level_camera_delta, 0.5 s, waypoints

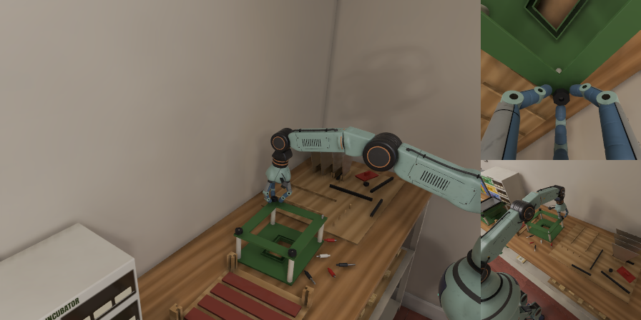R 149 786 1292, -7 100 5, -93 -8 36, 33, tips 0 -25 147, 21 12 146, -21 12 146. Base. Camera 1739, 1 44 90, 100 -2 0

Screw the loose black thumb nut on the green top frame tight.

R500500500509374494499t500501500i500500500m500499500
